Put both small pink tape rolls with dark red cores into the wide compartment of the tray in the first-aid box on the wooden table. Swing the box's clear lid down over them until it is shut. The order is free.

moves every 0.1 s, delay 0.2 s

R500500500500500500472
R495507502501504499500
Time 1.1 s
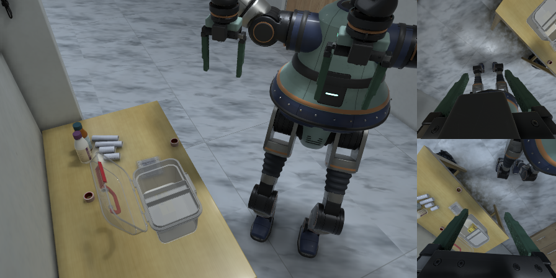C544 R509616436500600500593500464080e489562505 L566600381500600500407500537080e635552397

R488519505504510498500
R483528507505514498500
R480532507505515497500
R480532508505516497500
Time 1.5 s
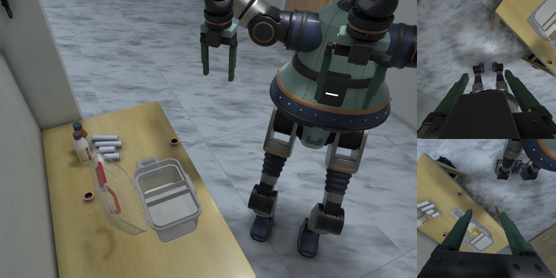C544 R505623438502600504588500452053e486566505 L566600381500600500407500537080e635552397

R480532508506516497500
R479533507505516496500
R479534507505517496500
R479533508504516496500e494517504
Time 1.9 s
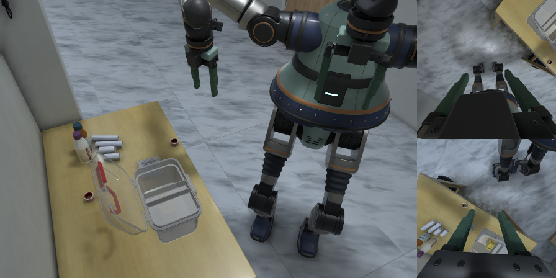C544 R496638441510599511573500432052e481575506 L567600381500600500407500537080e635552397

R479534507504516495500e494518504
R479534507504516495500e494520503
R479535507504516495500e495518503
R478536506503516495500
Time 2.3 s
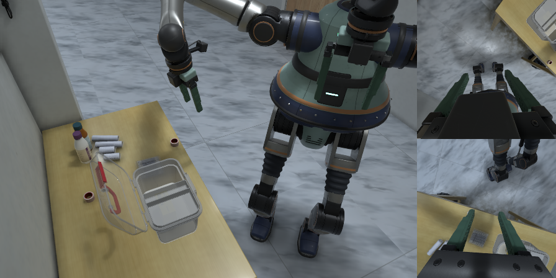C544 R486653445521597513554500416052e478584507 L567600381500600500407500537080e635552397

R478536506503516495500
R478536506502516494500
R477536506502516494500
R480533505501514495500
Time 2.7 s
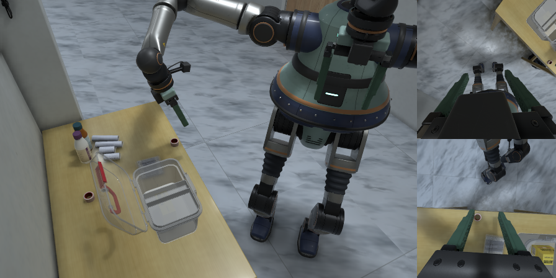C544 R477669448533594511532500405052e476593508 L566600381500600500407500537080e635552397

R484528504501512496500
R490517502501508498500
R496506501
hold
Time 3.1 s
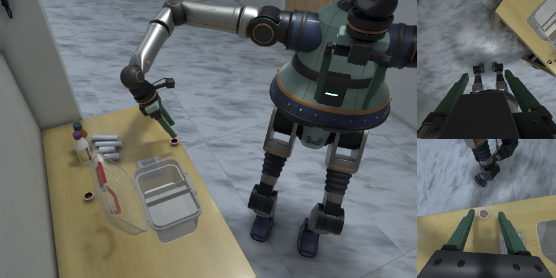C544 R470681450541591506514500401052e475605508 L566600381500600500407500537080e635552397

hold
R500502500
R500512501
R500522502
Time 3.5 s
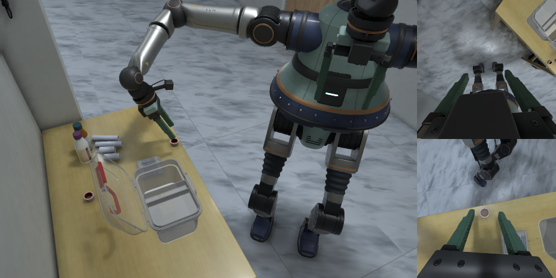C544 R469681450540591506514500401052e475605508 L566600381500600500407500537080e635552397

R501525502
R502524501
R503519500
R503515500
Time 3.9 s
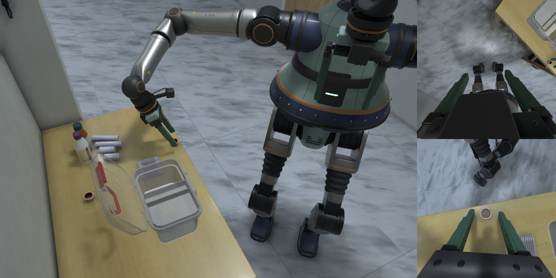C544 R470691451541591506514500401052e476614508 L566600381500600500407500537080e635552397

R501508500
hold
R500500500
R501500500499500500460
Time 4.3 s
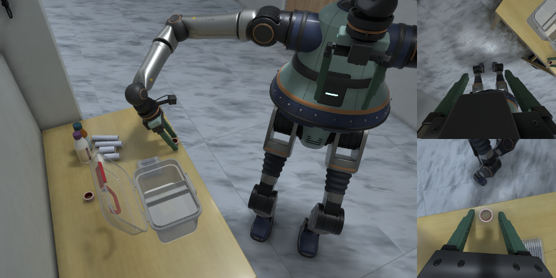C544 R471695451540591506514500401052e476617508 L566600381500600500407500537080e635552397

R500500500499500500460
R500500500500500500460
R500500500500500500460
R500500500500500500467
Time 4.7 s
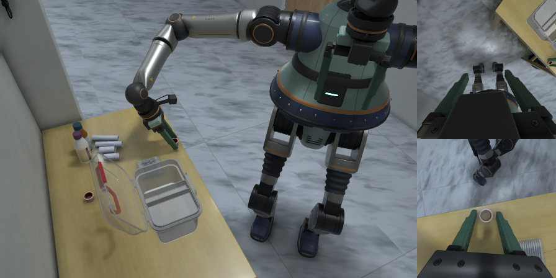C544 R471695451541591506514500401034e476616508 L567600381500600500407500537080e635552397

hold
hold
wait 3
R500489498500501500500
R501478495500504500500
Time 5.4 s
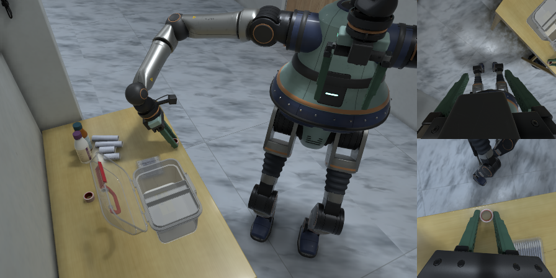C544 R471695451540591506514500401029e476616508 L566600381500600500407500537080e635552397

R502471486500509500500
R503468477501514500500
R503466471500517500500
R503466469500518500500
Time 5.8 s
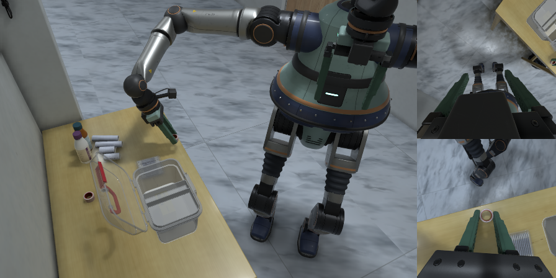C544 R471683445540592501501500400029e475610508 L567600381500600500407500537080e635552397

R504467468500518499500
R504469466500518499500
R503472464500517500500
R504473461500518500500
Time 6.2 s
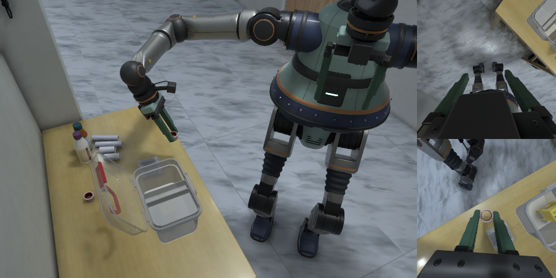C544 R473669431539591489474500403029e475619504 L566600381500600500407500537080e635552397

R505477459500518500500
R505482456500518500500
R505488453500518500500
R505493452500518500500
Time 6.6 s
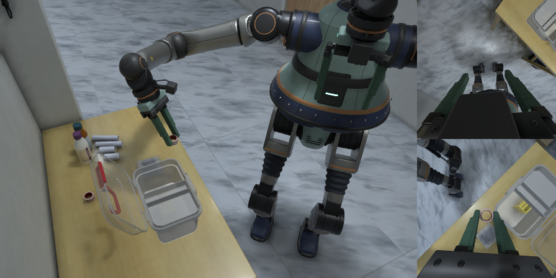C544 R475659413535591480449500414029e475627489 L566600381500600500407500537080e635552397

R505498451499518500500
R505502451499518500500
R505505451499518501500
R505507453500517501500
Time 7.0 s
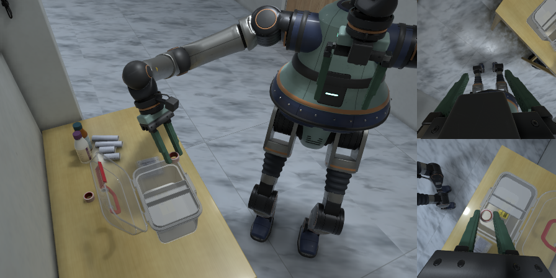C544 R477658392529591471428501430029e477630472 L566600381500600500407500537080e635552397

R504508461500514500500
R502508472499511500500
R501505485
hold
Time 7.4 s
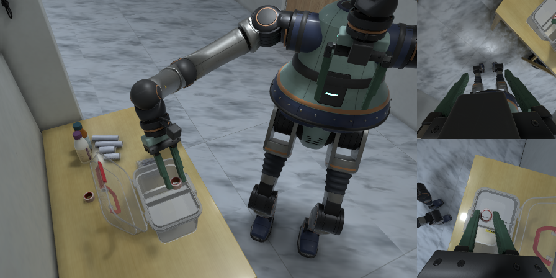C544 R479661375522592466415501447029e482631460 L567600381500600500407500537080e635552397

hold
hold
hold
R500512499500501500500
R501523498
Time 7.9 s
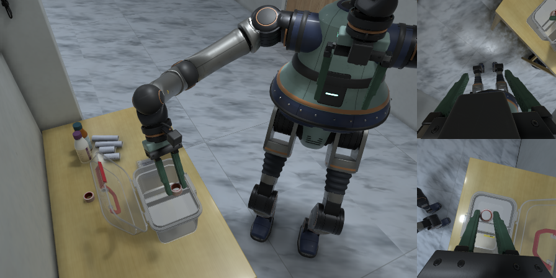C544 R479661373521591465414500448029e482631459 L567600381500600500407500537080e635552397

R502526498
R501523499e505512502
R500518500
R500513500
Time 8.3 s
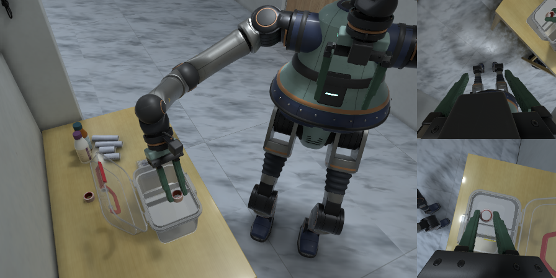C544 R480670373521591465414500449029e483636460 L566600381500600500407500537080e635552397

R500507500
R500503500500500500510
hold
hold
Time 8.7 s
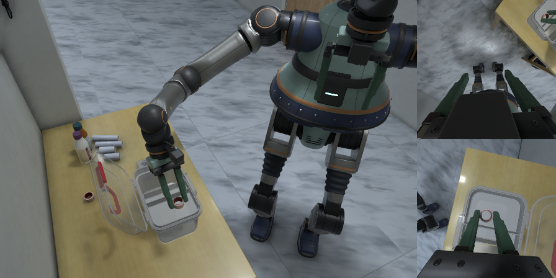C544 R480675373521591465414500449029e484637461 L566600381500600500407500537080e635552397

hold
hold
hold
R500487500
R500475501500500500514
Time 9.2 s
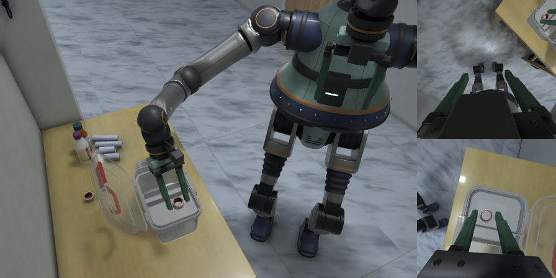C544 R480675373521591465414500449039e484637461 L566600381500600500407500537080e635552397

R495474509499504500500
R488480519498508499500
R480484530497512498500
R474487538496515498500
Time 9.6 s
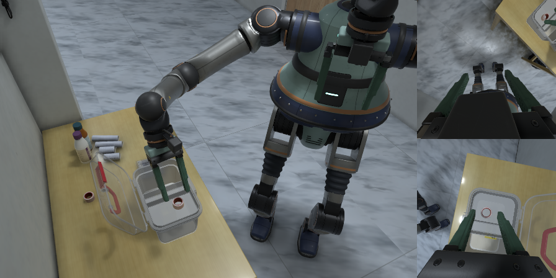C544 R477665377519591462411500454053e481634465 L567600381500600500407500537080e635552397

R470491541495517498500
R467495541495517498500
R465499537496517498500e497488549
R461503535496517498500
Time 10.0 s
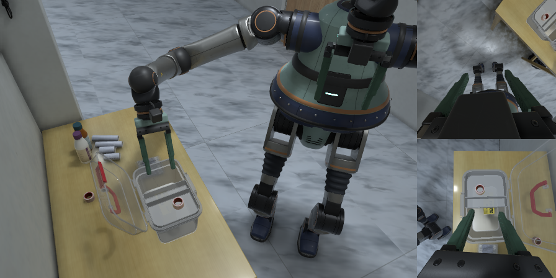C544 R464661394511587452403499477053e476631488 L567600381500600500407500537080e635552397

R458507530495516499500
R455511526495517500500
R453516518495517500500
R451520509495517500500
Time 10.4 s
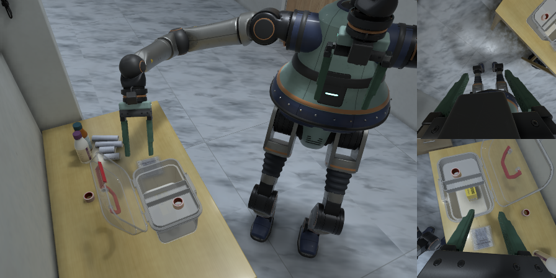C544 R446663408498583444400500503053e477624505 L567600381500600500407500537080e635552397

R451522498495517501500
R452523489496518502500e502522476
R456521479496518502500
R461519472496516502500
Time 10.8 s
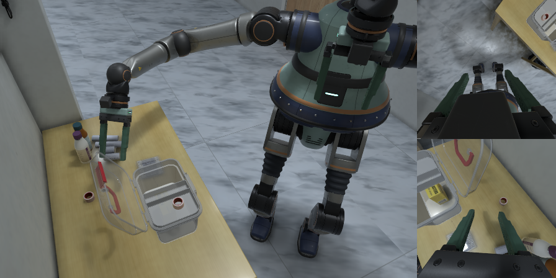C544 R425672408483579441404500529053e478631501 L566600381500600500407500537080e635552397

R471514471496513502500
R480510476497511502500
R490505485
hold
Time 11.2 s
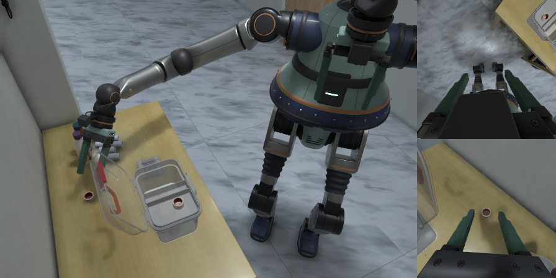C544 R411679398469575441412501547053e479637485 L566600381500600500407500537080e635552397

hold
R500500500
R500502500
R500513499
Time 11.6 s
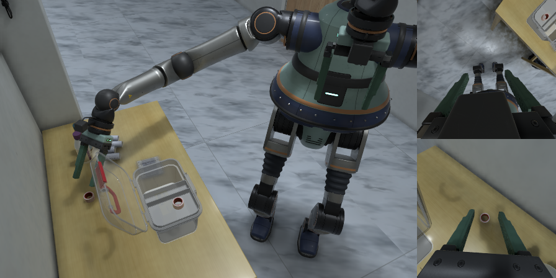C544 R411679396468574442413500549053e479637483 L567600381500600500407500537080e635552397

R499526498
R498529496
R498526494500501501500
R497520494
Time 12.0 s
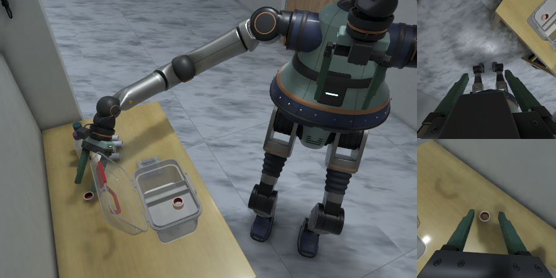C544 R410688395468575442413500548053e481640480 L566600381500600500407500537080e635552397

R497516495500500500500
R498509497
hold
hold
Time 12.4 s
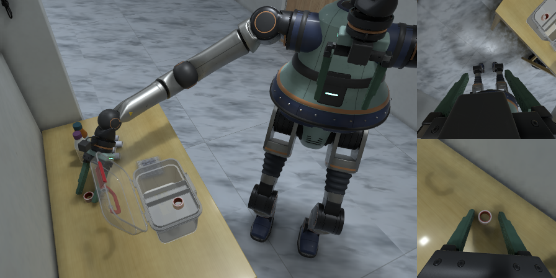C544 R409695393467574442413500549053e482642475 L566600381500600500407500537080e635552397

R500499500500500500460
R500500500500500500460
R499500500500500500460
R499500500500500500460
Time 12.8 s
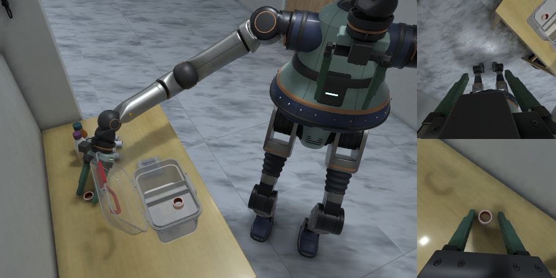C544 R409695393467574442413500549041e482642475 L566600381500600500407500537080e635552397

hold
hold
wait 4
R502488503500499500500
R505476507500498500500
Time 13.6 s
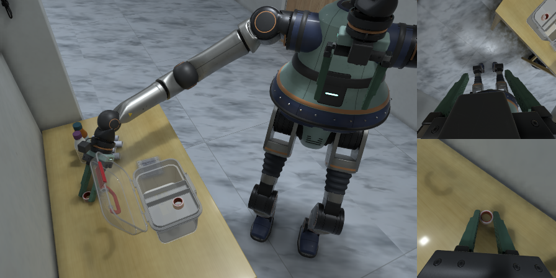C544 R409695393467574442413500549028e482641475 L566600381500600500407500537080e635552397

R513468517500494500500
R521465524500491500500e494490545
R527463527500490500500e495484549
R531462526500490499500e496476548
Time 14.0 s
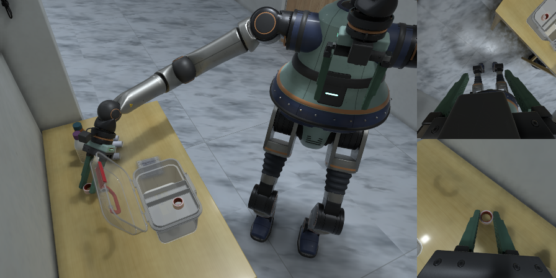C544 R413684398470574440410499544028e479638489 L566600381500600500407500537080e635552397

R535463521500490499500e497472542
R540464515500491499500e500475535
R545468505501492499500e503486524
R547472495501492499500e502494511
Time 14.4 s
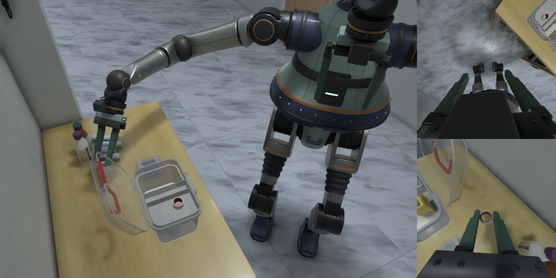C544 R427668408479574436405499531028e479628508 L567600381500600500407500537080e635553397

R547479482500493500500e497489501
R544486473500494500500e492479493
R535494472500495499500e491480487
R525498475e495501482
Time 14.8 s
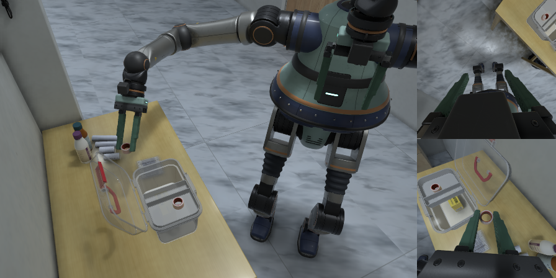C544 R447657404485575435402499521028e477622509 L566600381500600500407500537080e635552397

R520500475499497500500e499522476
R523503469499497500500e502532468
R527506460499497500500
R527508455499498500500
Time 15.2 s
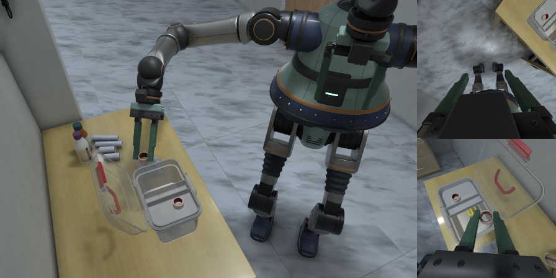C544 R458657392489575434401500516028e476628498 L566600381500600500407500537080e635552397

R525510454500498500500
R521510459
R516509467
R509506481
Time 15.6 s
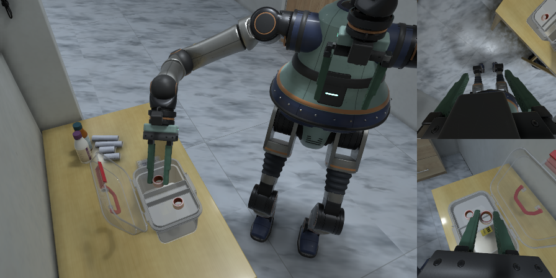C544 R470661373492575434401500512028e480639478 L566600381500600500407500537080e635552397

R504503493
hold
R500500500
hold
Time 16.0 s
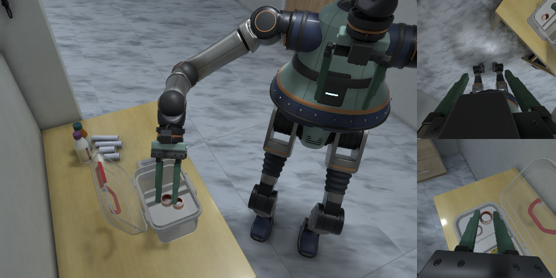C544 R473663365492575434401500512028e482640473 L566600381500600500407500537080e635552397

R498505498
R497514496
R497520496
R498521497
